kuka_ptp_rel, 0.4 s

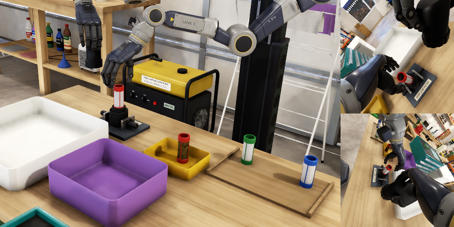R joints 80 74 -73 76 103 -85 -63, 457 -420 1051, 0 0 -100, 55 83 1, 41, tips 15 20 124, 21 76 126, 3 76 125, -12 68 122, -28 69 109. L joints -52 57 3 44 -16 -66 23, 507 -277 967, 0 -1 -100, -87 49 0, 56, tips 15 -11 125, 21 -83 126, 3 -82 126, -13 -83 122, -27 -84 109. Torso joints 659. Base. Camera 1532 510 1429, -79 -45 -41, -51 86 5

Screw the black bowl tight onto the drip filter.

R: PTP_REL {A1 -6.69, A2 1.00, A3 0.43, A4 -4.78, A5 2.30, A6 -6.04, A7 -10.27}
R: GRIP(26.2)
L: PTP_REL {A1 3.38, A2 -6.08, A3 3.23, A4 15.77, A5 0.13, A6 -8.71, A7 -6.01}
L: GRIP(56.7)
